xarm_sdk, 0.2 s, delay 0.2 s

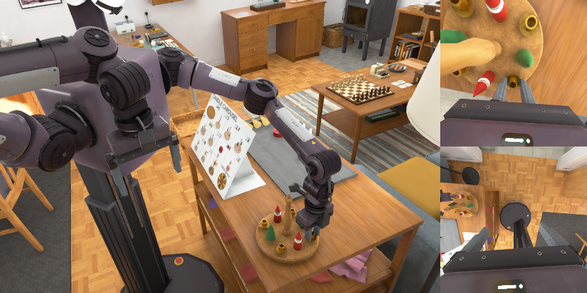R 294 -165 1241, 0 0 -100, -50 -87 0, 110. L 575 166 828, 0 0 -100, 50 87 0, 27. Base. Camera 690 -514 1651, -43 70 -57, 88 47 -9
right.set_servo_cartesian([293.8, -165.0, 1241.1, 179.8, 0.1, -29.9])
right.set_gripper_position(850)
left.set_servo_cartesian([574.9, 166.1, 828.1, 179.9, -0.3, 150.1])
left.set_gripper_position(210)
base.move(0.0, 0.0, 0.0)

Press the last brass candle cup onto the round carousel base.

right.set_servo_cartesian([292.3, -165.0, 1241.9, 179.8, 0.0, -29.9])
left.set_servo_cartesian([573.4, 166.2, 861.5, 180.0, -0.3, 149.5])
left.set_gripper_position(250)
base.move(-0.1, 0.0, 0.0)
